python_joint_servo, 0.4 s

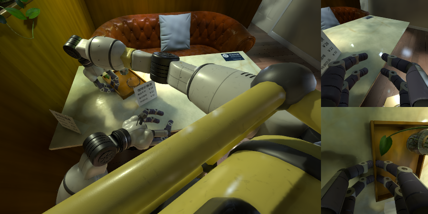R joints 77 -3 -72 43 56 -101 123, 890 -73 29, 3 -24 -97, 16 -96 24, 3, tips 29 -15 234, 29 14 234, -29 17 235, -29 -12 233. L joints 18 9 -52 131 37 -74 81, 401 -217 97, 15 -85 -50, -98 -18 0, 45, tips 29 36 235, 29 -36 234, -29 -36 234, -29 36 234. Torso joints 583. Camera 133 -38 688, 50 -31 -81, -52 -85 0
right.servo_j([1.340, -0.054, -1.249, 0.757, 0.969, -1.768, 2.147])
right.gripper.move(0.003)
right.move_thumb(0.029, -0.015, 0.234)
right.move_index(0.029, 0.014, 0.234)
right.move_middle(-0.029, 0.017, 0.235)
right.move_ring(-0.029, -0.012, 0.233)
left.servo_j([0.309, 0.153, -0.899, 2.291, 0.647, -1.285, 1.414])
left.gripper.move(0.045)
left.move_thumb(0.029, 0.036, 0.235)
left.move_index(0.029, -0.036, 0.234)
left.move_middle(-0.029, -0.036, 0.234)
left.move_ring(-0.029, 0.036, 0.234)
torso.move(0.583)

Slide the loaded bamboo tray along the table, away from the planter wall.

right.servo_j([1.344, -0.067, -1.251, 0.733, 0.959, -1.769, 2.176])
right.gripper.move(0.000)
right.move_thumb(0.029, 0.006, 0.225)
right.move_index(0.029, -0.015, 0.219)
right.move_middle(-0.029, -0.016, 0.219)
right.move_ring(-0.029, 0.016, 0.219)
left.servo_j([0.308, 0.154, -0.899, 2.291, 0.648, -1.284, 1.413])
left.gripper.move(0.046)
left.move_index(0.029, -0.036, 0.235)
left.move_middle(-0.029, -0.036, 0.235)
left.move_ring(-0.029, 0.036, 0.235)
